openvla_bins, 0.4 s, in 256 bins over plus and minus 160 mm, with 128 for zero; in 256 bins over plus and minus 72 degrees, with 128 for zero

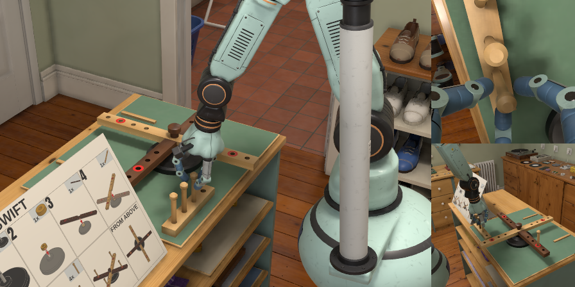R -48 81 1577, -19 80 56, -35 -59 73, 24, tips 0 -19 146, 18 10 147, -18 10 147. Base. Camera 1863, 2 -84 -54

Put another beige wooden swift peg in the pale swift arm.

128 128 128 128 128 128 18 128 134 128 124 125 128 133 125 128 128 128 128
